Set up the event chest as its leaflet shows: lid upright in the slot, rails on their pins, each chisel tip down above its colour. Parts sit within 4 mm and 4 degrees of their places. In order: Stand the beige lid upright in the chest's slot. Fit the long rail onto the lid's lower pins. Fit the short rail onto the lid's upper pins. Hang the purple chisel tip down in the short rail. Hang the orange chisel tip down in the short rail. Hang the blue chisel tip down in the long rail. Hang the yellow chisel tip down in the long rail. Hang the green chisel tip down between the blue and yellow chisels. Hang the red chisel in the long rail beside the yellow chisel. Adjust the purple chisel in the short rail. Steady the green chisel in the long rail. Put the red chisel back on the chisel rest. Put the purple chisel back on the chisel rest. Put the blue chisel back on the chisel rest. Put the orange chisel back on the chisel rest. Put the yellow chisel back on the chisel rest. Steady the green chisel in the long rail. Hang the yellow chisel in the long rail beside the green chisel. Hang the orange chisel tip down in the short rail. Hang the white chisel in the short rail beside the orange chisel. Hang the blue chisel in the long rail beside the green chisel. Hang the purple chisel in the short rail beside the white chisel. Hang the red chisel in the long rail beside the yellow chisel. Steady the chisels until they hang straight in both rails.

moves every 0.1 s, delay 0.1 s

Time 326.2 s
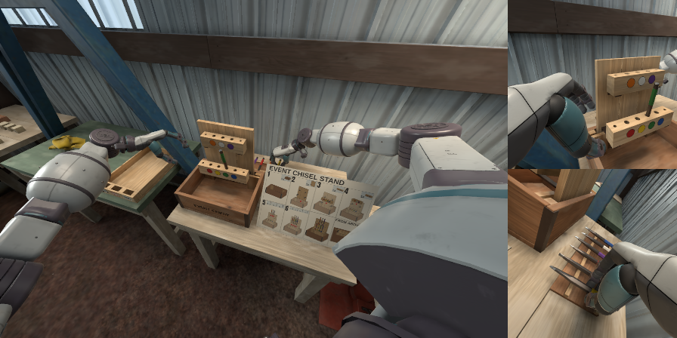C543 R538673437494600503405494532008t522543653i530571655m506570655e619569346 L416619403563577504462535414069t521487653i530398654m506397654e377593269 E468544

hold
hold
hold
hold
hold
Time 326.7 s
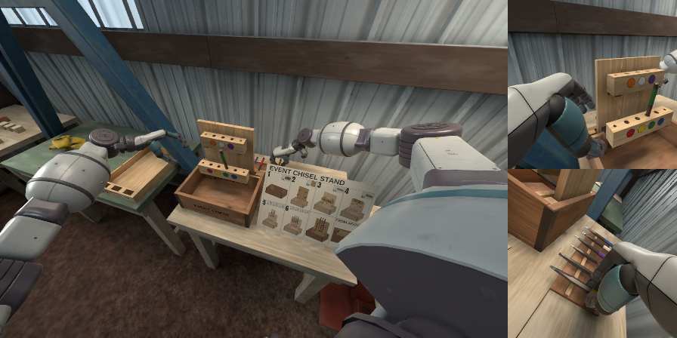C543 R538673437494600503405494532008t522543653i530571655m506570655e619569346 L416619403563577504462535414069t521487653i530398654m506397654e377593269 E468544

R500500499
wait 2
R500499500
hold
R500501500500499501500
R499502501
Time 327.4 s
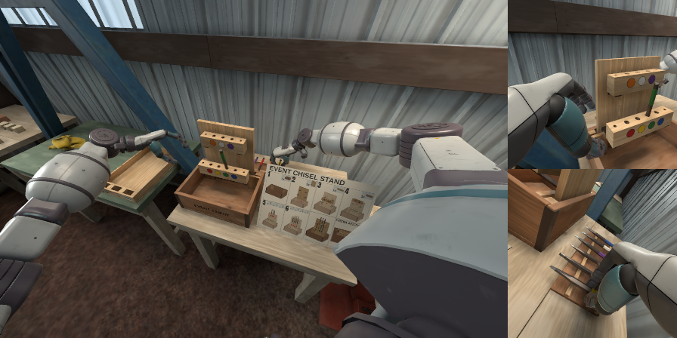C543 R538673437494600503405494532008t522543653i529571655m506570655e619569346 L416619403563577504462535414069t521487653i530398654m506397654e377593269 E468544

R499504501
R498504501500499500500
R499504500
R499504501500499500500
R499503501
